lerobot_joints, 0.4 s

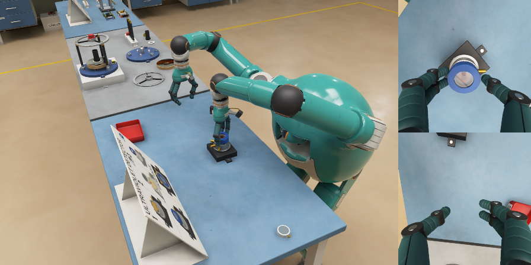R joints 89 117 -34 114 -60 105 -147, 371 -408 166, 0 0 -100, 100 -2 0, 53, tips 0 -35 145, 12 35 146, -12 35 146. L joints 154 15 -92 83 -55 77 126, 353 -185 82, 0 1 -100, 84 54 0, 58, tips 0 40 145, 12 -36 147, -12 -36 147. Torso joints 347. Base. Camera 1011 641 861, -45 -68 -58, -81 59 -5
{"right_j1.pos": 89.2, "right_j2.pos": 117.4, "right_j3.pos": -34.4, "right_j4.pos": 113.6, "right_j5.pos": -60.0, "right_j6.pos": 104.7, "right_j7.pos": -147.4, "right_grip.pos": 42, "right_thumb_x.pos": 0.0, "right_thumb_y.pos": -35.2, "right_thumb_z.pos": 145.3, "right_index_x.pos": 11.5, "right_index_y.pos": 34.5, "right_index_z.pos": 146.2, "right_middle_x.pos": -11.5, "right_middle_y.pos": 34.5, "right_middle_z.pos": 146.2, "left_j1.pos": 154.4, "left_j2.pos": 15.2, "left_j3.pos": -92.2, "left_j4.pos": 82.8, "left_j5.pos": -54.8, "left_j6.pos": 76.5, "left_j7.pos": 125.8, "left_grip.pos": 46, "left_thumb_x.pos": 0.0, "left_thumb_y.pos": 39.6, "left_thumb_z.pos": 145.0, "left_index_x.pos": 11.5, "left_index_y.pos": -36.0, "left_index_z.pos": 146.8, "left_middle_x.pos": -11.5, "left_middle_y.pos": -35.9, "left_middle_z.pos": 146.7, "t1.pos": 347.5, "forward.pos": 0.0, "left.pos": 0.0, "turn_left.pos": 0.0}

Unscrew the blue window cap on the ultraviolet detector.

{"right_j1.pos": 89.2, "right_j2.pos": 117.4, "right_j3.pos": -34.4, "right_j4.pos": 113.6, "right_j5.pos": -60.0, "right_j6.pos": 104.8, "right_j7.pos": -147.3, "right_grip.pos": 42, "right_thumb_x.pos": 0.0, "right_thumb_y.pos": -35.5, "right_thumb_z.pos": 145.3, "right_index_x.pos": 11.5, "right_index_y.pos": 34.9, "right_index_z.pos": 146.3, "right_middle_x.pos": -11.5, "right_middle_y.pos": 34.9, "right_middle_z.pos": 146.3, "left_j1.pos": 147.7, "left_j2.pos": 14.9, "left_j3.pos": -84.1, "left_j4.pos": 82.6, "left_j5.pos": -63.0, "left_j6.pos": 83.1, "left_j7.pos": 74.7, "left_grip.pos": 50, "left_thumb_x.pos": 0.0, "left_thumb_y.pos": 41.0, "left_thumb_z.pos": 145.1, "left_index_x.pos": 11.5, "left_index_y.pos": -39.9, "left_index_z.pos": 146.8, "left_middle_x.pos": -11.5, "left_middle_y.pos": -39.7, "left_middle_z.pos": 146.7, "t1.pos": 347.5, "forward.pos": 0.0, "left.pos": 0.0, "turn_left.pos": 0.0}
